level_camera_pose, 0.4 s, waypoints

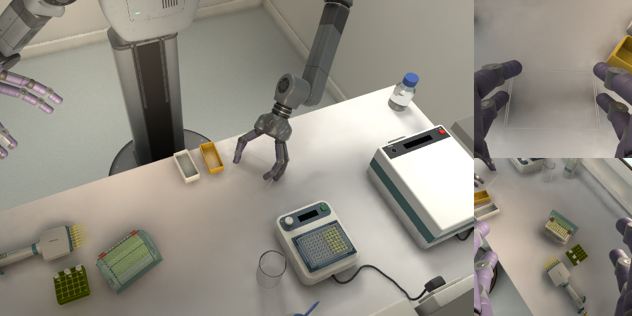R -412 737 590, 70 63 -34, -21 -27 -94, 151, tips 22 -87 176, 22 87 176, -22 87 176, -22 -87 176. L 124 1090 734, -36 72 -59, -85 0 52, 87, tips 22 59 177, 22 -48 176, -22 -70 176, -22 70 176. Camera 1123, 5 82 57, 100 -6 0
R397684398570563466479473406151t500500500i500500500m500500500r500500500 L531772433464572441415500552087t500500500i500500500m500500500r500500500

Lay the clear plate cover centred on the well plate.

L531773433464572441415500552080t500499500i500502500m500516501r500484501
